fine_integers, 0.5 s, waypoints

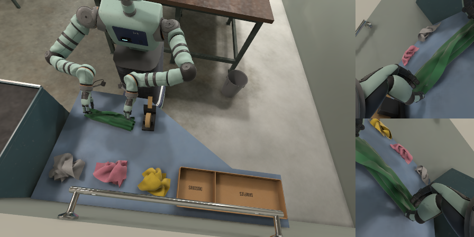R 573 -149 29, 18 1 -98, 98 -1 18, 19, tips 13 24 104, 18 55 105, 3 55 105. L 573 68 32, 19 2 -98, -98 2 -19, 19, tips 13 -24 104, 17 -55 105, 3 -55 105. Base. Camera 961 297 875, -44 5 -90, -12 99 11
57307,-14850,2915,21422,21186,2021,1900,1290,2365,10429,1790,5503,10514,313,5546,10515,57316,6784,3239,-20943,21271,-1731,1853,1258,-2398,10443,1743,-5514,10537,336,-5507,10482,0,0,0

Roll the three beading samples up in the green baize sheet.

57782,-14348,4197,22593,20961,1272,3473,1280,1416,10431,1793,6434,10525,310,6472,10525,58106,6412,4382,-20801,22603,-1077,3435,1250,-1432,10446,1745,-6435,10537,333,-6436,10484,-1,-2,0
